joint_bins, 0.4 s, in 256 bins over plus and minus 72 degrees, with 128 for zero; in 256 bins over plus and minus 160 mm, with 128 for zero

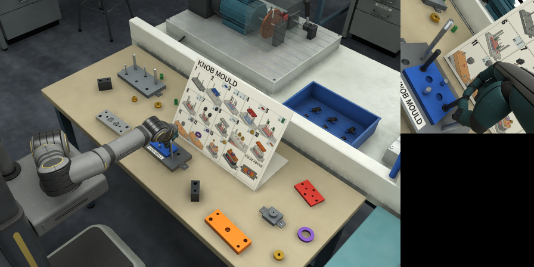R joints -63 -65 -84 120 -49 44 -25, 401 -186 68, 6 3 -100, 94 34 6, 0, tips 15 29 90, 15 46 92, 6 35 58. Torso joints 488. Base. Camera -239 -983 1151, 49 50 -71, 72 -70 0

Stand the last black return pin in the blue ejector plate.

128 128 128 128 128 128 128 18 128 124 128 127 133 128 128 128 128 128 128 128 128
